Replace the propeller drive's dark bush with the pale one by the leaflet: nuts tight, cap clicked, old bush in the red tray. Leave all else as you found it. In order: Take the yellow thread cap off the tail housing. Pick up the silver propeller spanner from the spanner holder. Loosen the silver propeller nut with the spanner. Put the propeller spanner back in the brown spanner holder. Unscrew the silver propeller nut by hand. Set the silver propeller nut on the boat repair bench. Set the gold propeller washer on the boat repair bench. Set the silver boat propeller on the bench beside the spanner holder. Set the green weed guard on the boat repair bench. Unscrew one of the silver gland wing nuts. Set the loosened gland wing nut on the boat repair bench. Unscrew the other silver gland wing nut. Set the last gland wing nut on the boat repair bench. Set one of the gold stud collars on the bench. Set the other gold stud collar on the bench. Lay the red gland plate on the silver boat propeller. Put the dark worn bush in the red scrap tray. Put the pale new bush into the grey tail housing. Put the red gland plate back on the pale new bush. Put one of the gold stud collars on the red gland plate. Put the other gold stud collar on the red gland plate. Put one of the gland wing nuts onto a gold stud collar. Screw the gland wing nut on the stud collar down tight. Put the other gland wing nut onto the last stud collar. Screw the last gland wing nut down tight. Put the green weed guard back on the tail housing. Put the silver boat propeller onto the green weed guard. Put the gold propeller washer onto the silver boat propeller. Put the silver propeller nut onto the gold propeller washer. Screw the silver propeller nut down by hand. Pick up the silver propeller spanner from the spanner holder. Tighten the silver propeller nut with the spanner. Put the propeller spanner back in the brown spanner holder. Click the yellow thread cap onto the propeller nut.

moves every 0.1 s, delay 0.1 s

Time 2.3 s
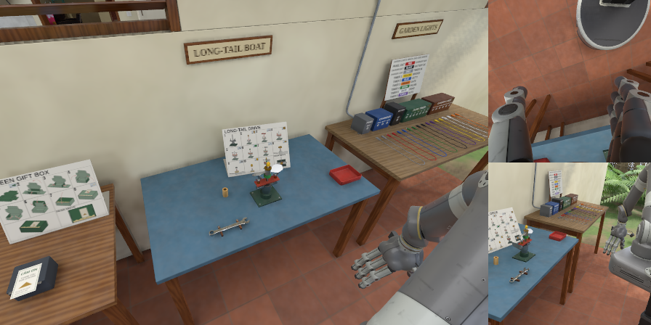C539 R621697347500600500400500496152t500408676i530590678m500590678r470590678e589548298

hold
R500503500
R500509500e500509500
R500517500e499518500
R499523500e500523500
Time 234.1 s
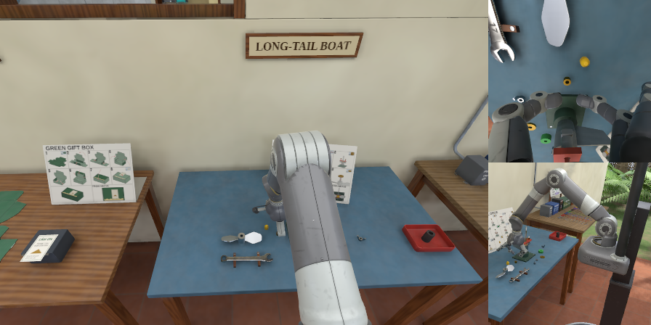C539 R540716408515599507493494600023t500475658i530624657m500522660r470625657e529571341

R499503499
hold
hold
hold
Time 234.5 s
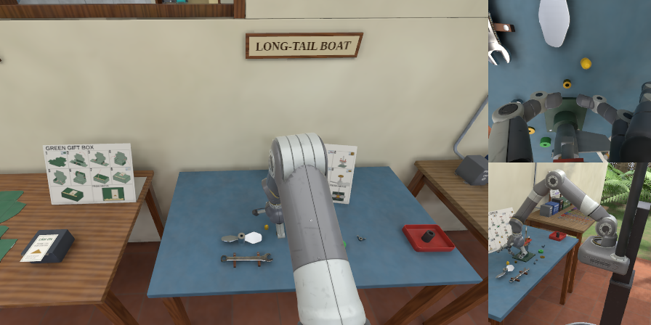C539 R539718408515599508494493600023t500475658i530624657m500522660r470625657e528572342

R500504500
R499510499
R499514499
R499516499
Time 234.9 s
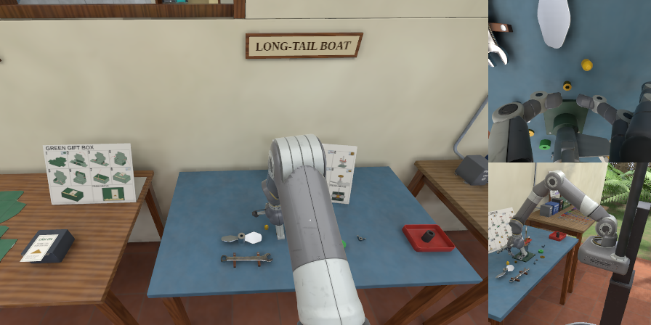C539 R539721408515599508494493600023t500475658i530624657m500522660r470625657e527573343

R500516499
R500513500
R500509500
R500506500
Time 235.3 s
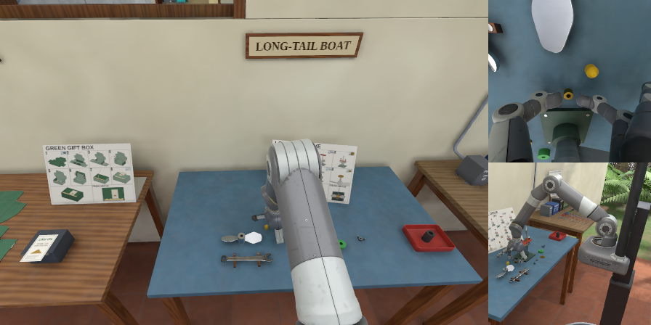C539 R539727408515599508494493600023t500475658i530624657m500522660r470625657e527578346

hold
hold
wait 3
R501501500
R502501500
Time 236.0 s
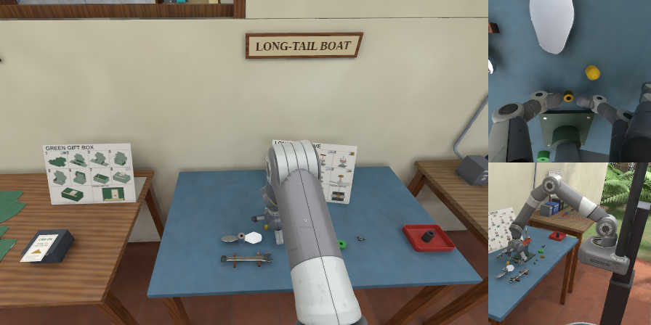C539 R539728408515599508494493600023t500475658i530624657m500522660r470625657e527579346

R502501500
hold
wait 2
Rt500505500m500495500
hold
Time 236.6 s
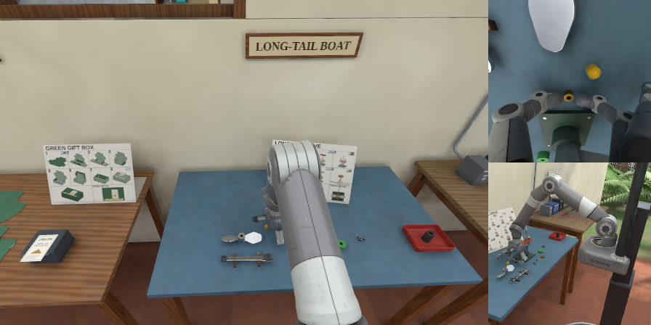C539 R540729408515599508494493600023t500475658i530624657m500522660r470625657e527579347

Rt500505500m500495500
Rt500504500m500495500
Rt500503500m500495500
Rt500499499m500499499
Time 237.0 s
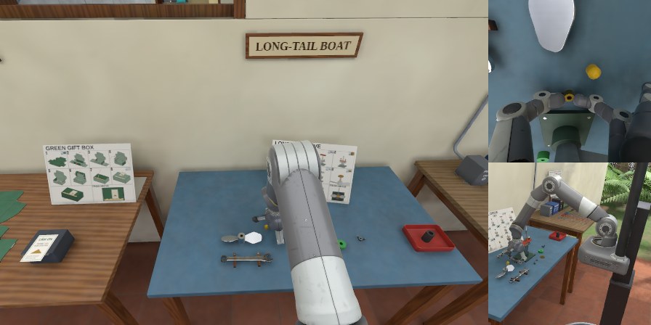C539 R540729408515599508494493600012t500481658i530624657m500516661r470625657e527579347

Rt500500498i500498502m500497497r500497502
Rt500501498i500493506m500495497r500493506
R500499500m500496498r500493506
R500496500t500503499i500492506m500496499r500492506
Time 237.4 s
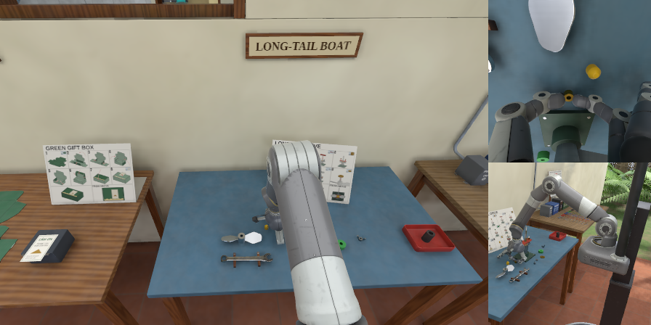C539 R540729408515599508494493600011t500480657i530623659m500515659r470622659e527579346

R500490500i500492506r500492506
R500481500t500504499i500492506m500495499r500492506
R500470500i500492505m500495498r500492505
R500458500i500492505m500494498r500492505
